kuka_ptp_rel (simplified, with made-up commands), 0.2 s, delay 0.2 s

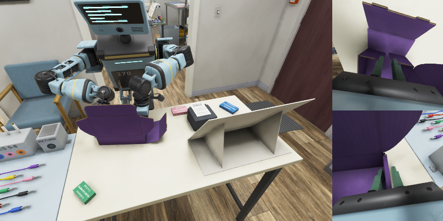R joints 121 31 -99 108 40 -88 83, 613 -157 33, 70 -23 -68, -11 -97 21, 22. L joints 136 12 -106 68 -72 83 -44, 605 69 70, 2 0 -100, 99 -12 2, 24. Torso joints 344. Base. Camera 1202 92 618, -77 10 -62, 15 99 -2

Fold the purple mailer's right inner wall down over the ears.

R: PTP_REL {A1 -0.29, A2 -0.19, A3 -0.09, A4 -0.35, A5 -0.26, A6 0.19, A7 0.05}
R: GRIP(29.5)
L: PTP_REL {A1 -0.21, A2 -0.12, A3 0.06, A4 -0.51, A5 0.23, A6 0.22, A7 -0.26}
L: GRIP(24.9)
